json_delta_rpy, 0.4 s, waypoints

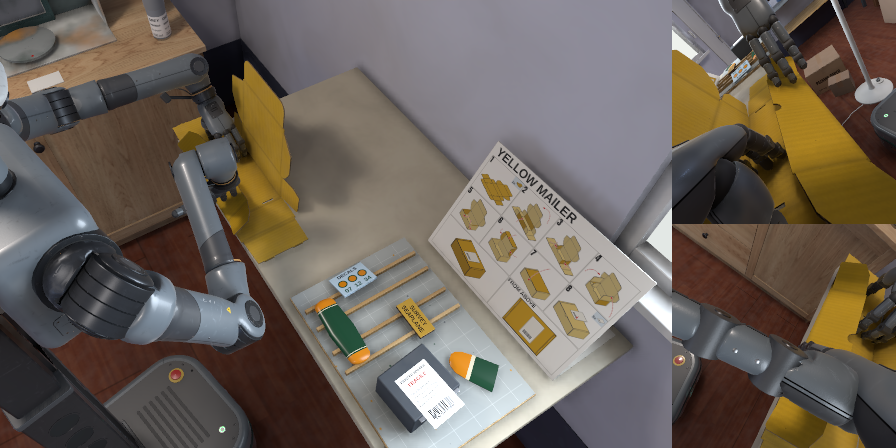R 411 23 915, -12 -45 -88, 31 83 -47, 96, tips 123 0 31, 33 143 96, 6 153 101, -22 145 96. L 569 270 867, 4 -2 -100, 11 99 -2, 96, tips 17 9 123, 29 -106 123, 6 -106 124, -18 -107 121. Base. Camera 21 -731 2019, 41 42 -81, 71 -70 0

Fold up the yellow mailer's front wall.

{"right": {"position": {"x": 4.7, "y": -1.5, "z": -10.4}, "rotation": {"roll": -3.2, "pitch": 3.0, "yaw": -1.2}, "thumb": {"thumb_x": 0.0, "thumb_y": 0.0, "thumb_z": 0.1}, "index": {"index_x": 0.3, "index_y": -0.1, "index_z": 0.0}, "middle": {"middle_x": 0.0, "middle_y": 0.4, "middle_z": -0.3}, "ring": {"ring_x": -0.1, "ring_y": 5.1, "ring_z": -7.6}}, "left": {"position": {"x": -1.3, "y": 3.8, "z": -16.1}, "rotation": {"roll": 2.2, "pitch": 1.2, "yaw": -0.2}, "grip": 0.98, "thumb": {"thumb_x": 1.8, "thumb_y": -1.0, "thumb_z": 0.0}, "index": {"index_x": -0.4, "index_y": -0.1, "index_z": 0.4}, "middle": {"middle_x": 0.0, "middle_y": 5.0, "middle_z": 3.0}, "ring": {"ring_x": 0.3, "ring_y": -0.1, "ring_z": 0.0}}}
